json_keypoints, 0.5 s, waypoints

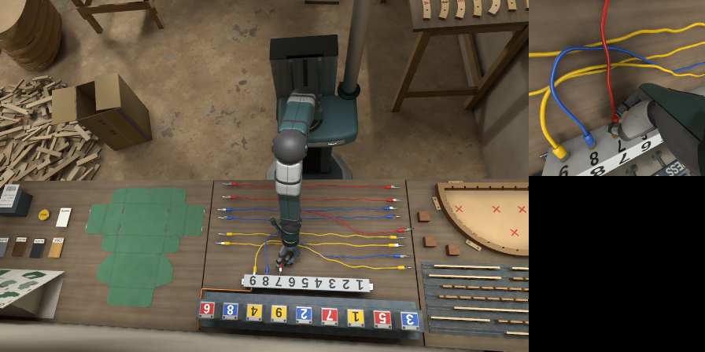R 598 -100 36, 67 -57 -48, 0 65 -76, 0, tips 16 37 124, 17 57 125, 7 44 66. Base. Camera 755 30 1388, -37 -14 -92, -5 99 -14
{"arm": {"points": [517.3, -31.8, 93.3, 597.8, -106.2, 43.3, 597.8, -93.3, 28.1], "thumb": [15.6, 36.6, 124.0], "index": [16.8, 57.2, 125.0], "middle": [6.7, 43.7, 66.3]}, "base": [0.0, 0.0, 0.000]}

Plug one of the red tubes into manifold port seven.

{"arm": {"points": [524.1, -31.6, 94.2, 605.4, -105.3, 44.6, 605.4, -92.3, 29.3], "thumb": [18.1, 59.2, 114.0], "index": [20.4, 34.4, 114.0], "middle": [6.8, 44.8, 62.9]}, "base": [0.1, 0.0, 0.000]}
